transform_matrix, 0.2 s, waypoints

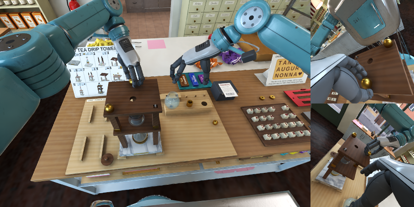R 466 -160 1122, 0 1 -100, 26 97 0, 90, tips 15 -7 124, 23 96 127, 7 100 125. L 504 38 1107, -3 -2 -100, 83 56 -3, 35, tips 15 -22 124, 24 -71 125, 6 -72 125. Base. Camera 119 -8 1439, 63 -6 -78, -10 -100 0
right matrix: -0.966 0.260 -0.003 0.466 0.260 0.966 0.005 -0.160 0.004 0.004 -1.000 1.122; gripper: 0.090; thumb: 0.015 -0.007 0.124; index: 0.023 0.096 0.127; middle: 0.007 0.100 0.125
left matrix: -0.559 0.829 -0.027 0.504 0.829 0.558 -0.016 0.038 0.002 -0.032 -0.999 1.107; gripper: 0.035; thumb: 0.015 -0.022 0.124; index: 0.024 -0.071 0.125; middle: 0.006 -0.072 0.125
base: 0.000 0.000 0.000

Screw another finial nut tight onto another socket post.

right matrix: -0.966 0.260 -0.003 0.466 0.260 0.966 0.005 -0.159 0.004 0.004 -1.000 1.122; thumb: 0.015 -0.006 0.124; index: 0.024 0.100 0.125
left matrix: -0.694 0.719 -0.024 0.504 0.720 0.694 -0.021 0.039 0.002 -0.032 -0.999 1.107; gripper: 0.027; thumb: 0.016 -0.029 0.123; index: 0.023 -0.068 0.125; middle: 0.006 -0.068 0.124
